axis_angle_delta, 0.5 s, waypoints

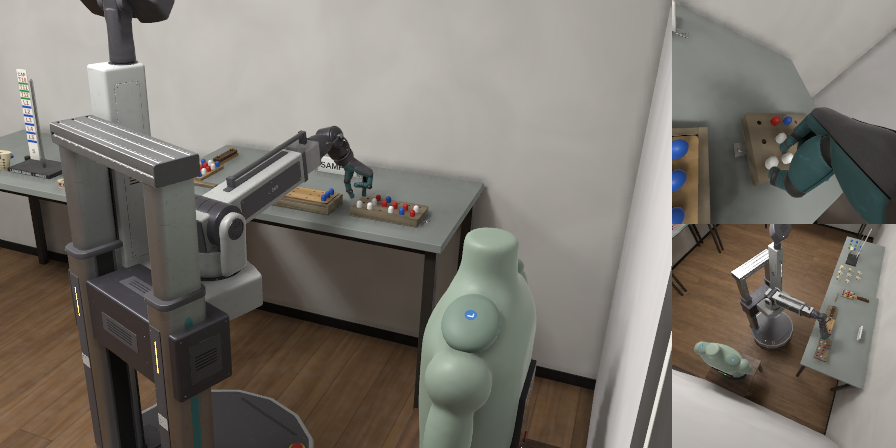R 684 55 854, 0 1 -100, 91 -42 0, 10, tips 15 26 122, 15 68 123, 7 34 81, -9 31 78, -18 32 69. Base. Camera -931 -1347 1673, 67 62 -40, 69 -73 2

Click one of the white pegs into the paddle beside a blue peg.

position: 0.2 -0.4 -2.8; rotation: -0.65 -0.73 -0.19 0.4; gripper: 1.0; thumb: 0.0 0.0 0.0; index: -0.1 0.0 0.0; middle: -0.1 0.2 0.6; ring: 0.0 0.0 -0.1; little: 0.0 0.0 0.1
base: 0.0 0.0 0.0
